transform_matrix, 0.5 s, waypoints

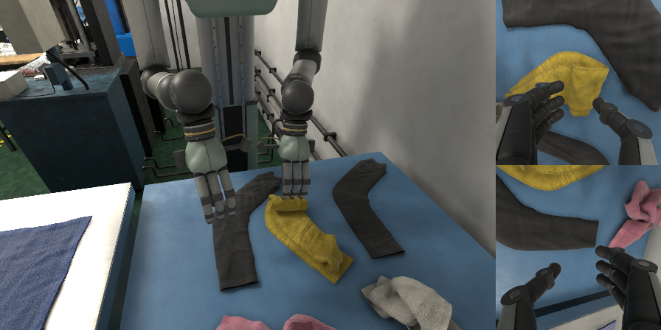R 525 -127 981, 37 6 -93, 92 14 37, 50, tips 0 -35 145, 23 32 146, 0 33 147, -23 33 146. L 441 72 910, 32 -11 -94, -94 8 -33, 40, tips 0 30 145, 23 -28 147, 0 -28 147, -23 -28 147. Base. Camera 898 -130 1378, -77 15 -62, 21 98 -2
right matrix: -0.156 0.917 0.366 0.525 0.988 0.143 0.061 -0.127 0.004 0.371 -0.929 0.981; gripper: 0.050; thumb: 0.000 -0.035 0.145; index: 0.023 0.032 0.146; middle: 0.000 0.033 0.147; ring: -0.023 0.033 0.146
left matrix: -0.113 -0.941 0.319 0.441 -0.990 0.080 -0.114 0.072 0.082 -0.329 -0.941 0.910; gripper: 0.040; thumb: 0.000 0.030 0.145; index: 0.023 -0.028 0.147; middle: 0.000 -0.028 0.147; ring: -0.023 -0.028 0.147
base: 0.000 0.000 0.000

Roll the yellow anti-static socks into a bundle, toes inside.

right matrix: -0.156 0.917 0.366 0.525 0.988 0.144 0.061 -0.127 0.003 0.371 -0.929 0.982; index: 0.023 0.033 0.146; middle: 0.000 0.033 0.146
left matrix: -0.246 -0.881 0.404 0.429 -0.968 0.201 -0.151 0.068 0.051 -0.428 -0.902 0.886; gripper: 0.037; thumb: 0.000 0.028 0.145; index: 0.023 -0.027 0.147; middle: 0.000 -0.027 0.147; ring: -0.023 -0.027 0.147
